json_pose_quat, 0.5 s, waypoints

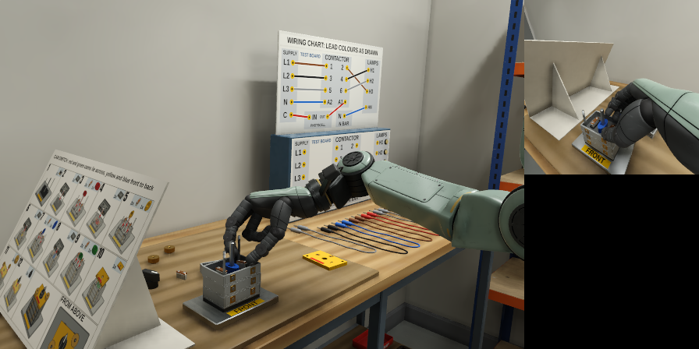R 436 264 113, -23 60 -76, 81 56 19, 25, tips 19 35 148, 30 78 150, 8 78 150, -13 48 78. Base. Camera -262 517 399, 91 -37 -19, -38 -93 2
{"arm": {"position": [0.436, 0.264, 0.113], "rotation": [0.251, -0.408, -0.846, -0.235], "gripper": 0.025, "thumb": [0.019, 0.035, 0.148], "index": [0.030, 0.078, 0.150], "middle": [0.008, 0.078, 0.150], "ring": [-0.013, 0.048, 0.078]}, "base": [0.000, 0.000, 0.000]}

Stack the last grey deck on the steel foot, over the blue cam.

{"arm": {"position": [0.436, 0.266, 0.131], "thumb": [0.020, 0.034, 0.149], "middle": [0.008, 0.079, 0.150], "ring": [-0.013, 0.048, 0.079]}}
